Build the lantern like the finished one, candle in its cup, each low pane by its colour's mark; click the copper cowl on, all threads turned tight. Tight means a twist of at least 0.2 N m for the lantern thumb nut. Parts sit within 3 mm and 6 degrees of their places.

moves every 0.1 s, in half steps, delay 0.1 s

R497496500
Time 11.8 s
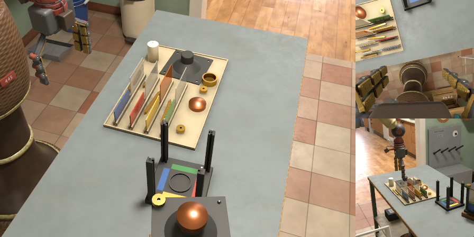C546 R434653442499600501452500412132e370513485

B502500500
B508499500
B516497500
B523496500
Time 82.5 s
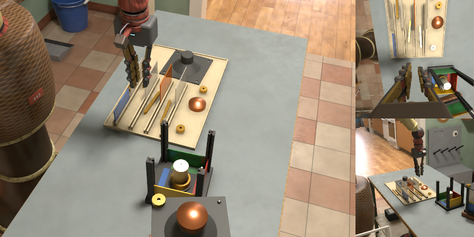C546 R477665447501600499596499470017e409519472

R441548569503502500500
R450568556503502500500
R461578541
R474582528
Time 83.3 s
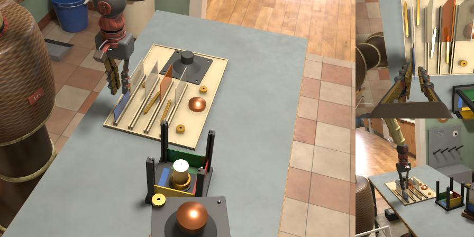C546 R462693466500600500595500469017e418529476

R497502500
hold
hold
R497510500
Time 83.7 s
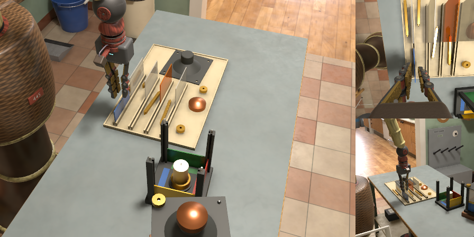C546 R462694466500600500595500469017e419529476

R496526501
R496534501
R496534501
R496528501
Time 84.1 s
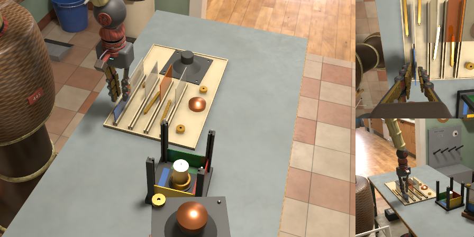C546 R461700466500600500595500469017e424534475

R497522500
R497510500
hold
hold
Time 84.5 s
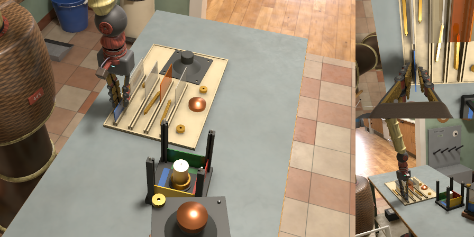C546 R461704467500600500595500469017e426536475

R496498498500500500483
hold
R499498498
hold
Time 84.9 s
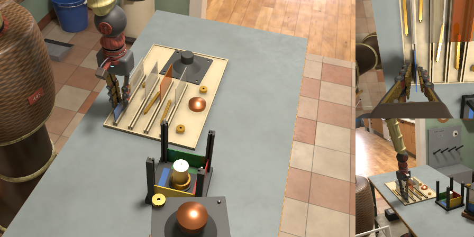C546 R461705467500600500595500469016e426537475

hold
hold
hold
R497496500
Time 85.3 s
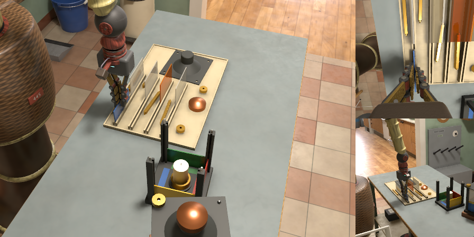C546 R461705467500600500595500469002e426537475

hold
hold
hold
hold
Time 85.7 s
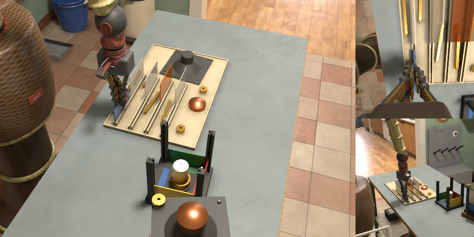C546 R461704467500600500595500469002e426536475

R497482500
R497468500
R497462500
R497460497
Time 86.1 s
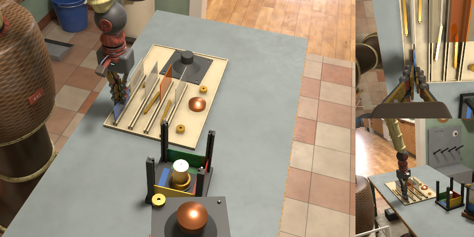C546 R461701467500600500595500469002e422533475

R502446490
R506428482
R512416461
R520414441503498500500
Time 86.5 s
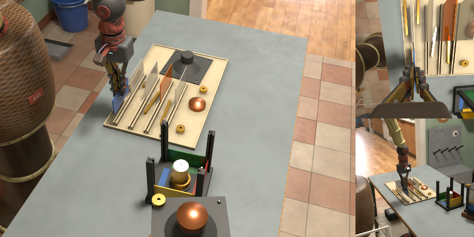C546 R462688464500600500595500469002e413524475

R529424423
R534436410503498500500
R537444405
R537446405502498499500
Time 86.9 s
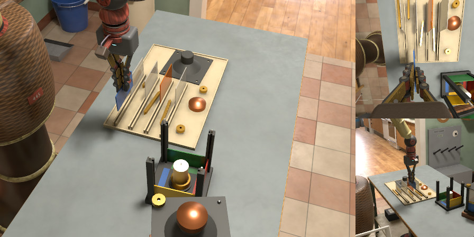C546 R469673447500600503595500470002e409521469

R536446406
R534444408502496499500
R534444408
R536446406502498499500
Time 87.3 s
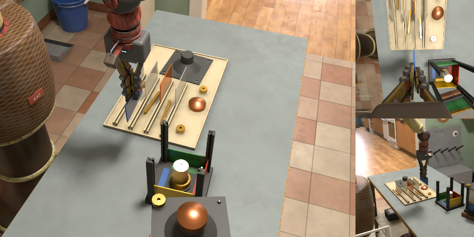C546 R478662427501600505596501472002e410521461

R534450410502498499500
R529456417
R524474435502498499500
R516494454
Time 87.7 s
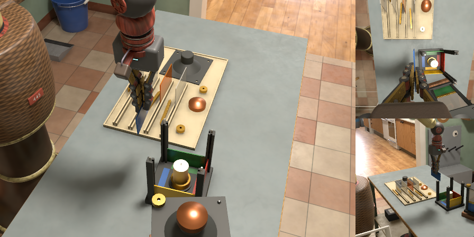C546 R485652408501600507596501473002e413524453

R509514474502500499500
R504524489
R499518498500500497500
Re515504490
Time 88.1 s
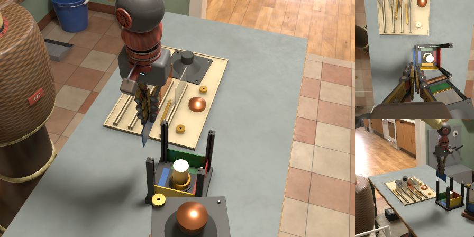C546 R488656403502600508597501474002e415528449

hold
hold
R510502497
R520508496
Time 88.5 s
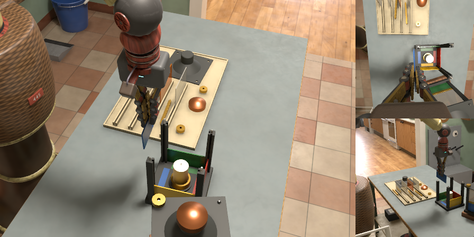C546 R487656403502600508597500474002e415527449

R517510499
R506510500
R500510500
R496516501
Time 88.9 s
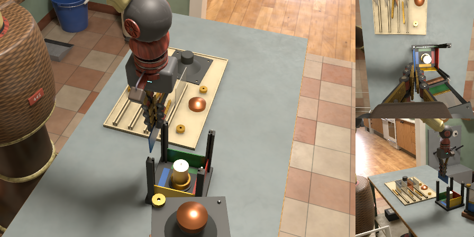C546 R491659402502600508597500474002e418530448

R496520501
R498518501
R500512500496500501500
R498506501493500501500
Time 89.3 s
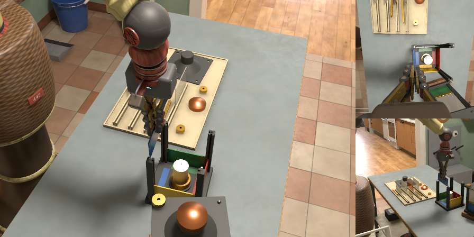C546 R491664402502600508597500474002e420532447

R497508505490500503500
R498510507487500503500
R500508506491500502500
R498502504
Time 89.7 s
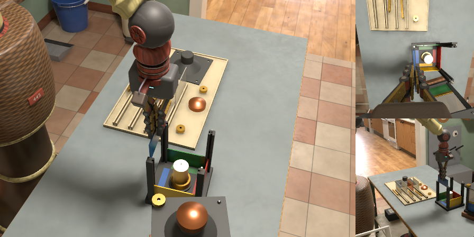C546 R491666403500600500597500474002e421532449

hold
hold
R497512500
R497532500
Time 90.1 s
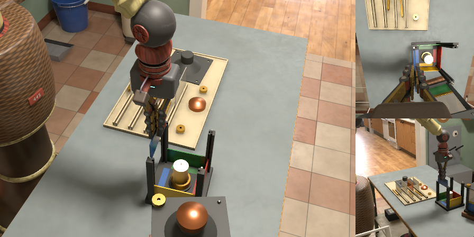C546 R491667403500600500597500474002e422532449

R497556500
R497568500
R497578500
R497580500
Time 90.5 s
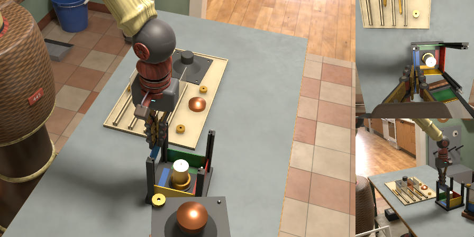C546 R491680403500600500597500474002e427540445

R496576501
R496568501
R497552503
R496536501
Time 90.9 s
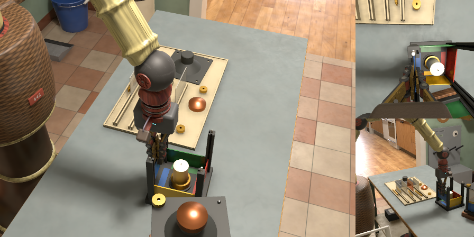C546 R491697403500600500597500474002e432549442

R497524500
R497518500500500500511
hold
hold
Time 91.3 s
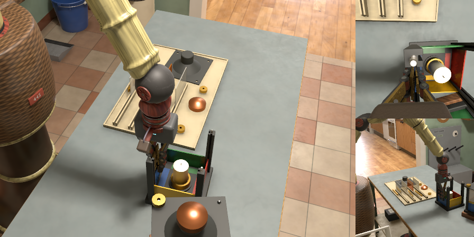C546 R491702403500600500597500474002e434552441

hold
hold
hold
hold
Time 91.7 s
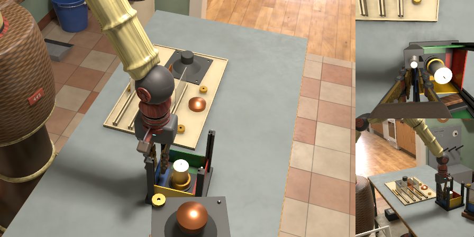C546 R491702403500600500597500474017e434552441

hold
hold
hold
R497482500
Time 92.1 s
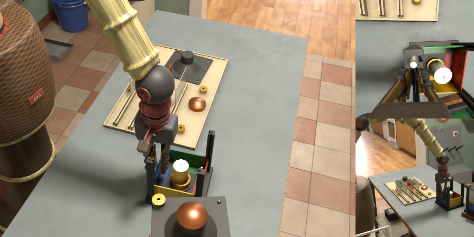C546 R491702403500600500597500474017e434552441

R497466500
R497460500
R495464504500500500503
R491458508500500500503
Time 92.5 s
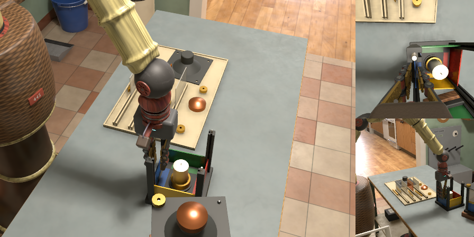C546 R491697404500600500597500474017e431548443

R482448516500500500503
R462452532500502500503
R444466551
R428480567
